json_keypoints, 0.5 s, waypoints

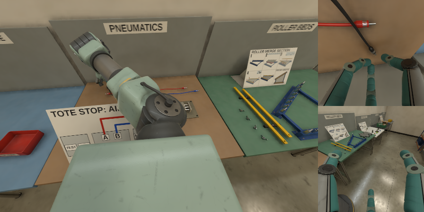R 316 -361 448, 83 43 -35, 29 -87 -40, 142, tips 0 -82 147, 71 41 147, -71 41 147. L -327 807 63, -17 37 -91, -87 -50 -3, 19, tips 0 36 146, 7 -4 146, -8 -4 147. Base. Head 85 49. Camera 26 78 579, 6 65 -76, 100 -9 0
{"right": {"points": [216.1, -413.3, 489.3, 292.8, -290.8, 480.5, 339.0, -431.7, 415.0], "thumb": [0.0, -81.8, 146.7], "index": [70.7, 40.7, 146.7], "middle": [-70.7, 40.7, 146.7]}, "left": {"points": [-306.6, 763.4, 173.0, -344.4, 797.6, 62.7, -310.5, 817.1, 64.0], "thumb": [0.0, 35.6, 146.1], "index": [7.4, -3.9, 146.4], "middle": [-7.6, -4.3, 146.7]}, "base": [0.0, 0.0, 0.000], "head": [1.483, 0.856]}

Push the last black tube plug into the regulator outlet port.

{"right": {"points": [216.0, -413.4, 489.3, 292.8, -290.9, 480.6, 338.9, -431.8, 415.0]}, "left": {"points": [-303.6, 765.3, 132.2, -342.2, 799.4, 22.2, -309.8, 819.5, 23.6], "thumb": [0.0, 35.9, 146.1], "index": [7.0, -4.3, 146.1], "middle": [-7.1, -4.1, 146.4]}}
